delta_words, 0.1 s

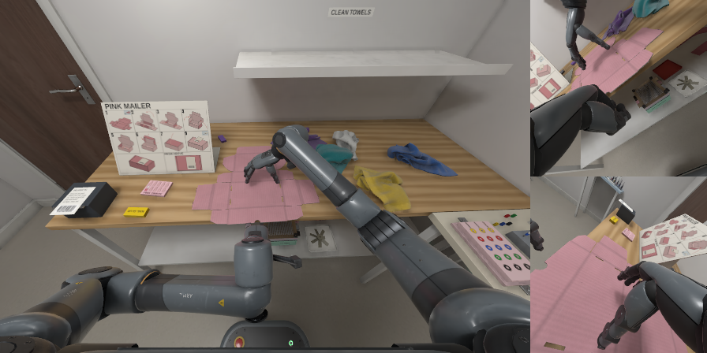R -11 508 475, 0 100 0, -99 0 11, 96, tips 17 -13 122, 29 106 123, 6 107 125, -18 107 121. L -12 551 218, 0 100 -5, 7 -5 -100, 0, tips 39 -64 102, 25 -42 66, 6 -40 65, -19 -122 114. Base. Head 0 46. Camera 564, 0 72 70, 100 0 0

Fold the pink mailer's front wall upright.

R down 1 near 1 tipaway 0t500500500i500500500r500500500 L right 0 tipaway 0t499498499i500501499m500500500r499495498 B500500500 E499500
